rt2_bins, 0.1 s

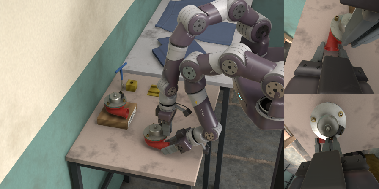R 405 -35 78, 0 0 -100, -37 -93 0, 13. L 407 3 27, 73 -29 -61, -38 -93 -1, 46. Base. Camera 506 1338 1269, 0 -81 -59, -100 2 -3

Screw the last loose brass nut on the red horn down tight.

0 128 126 128 128 128 173 219 128 128 128 128 128 128 152 128 128 128
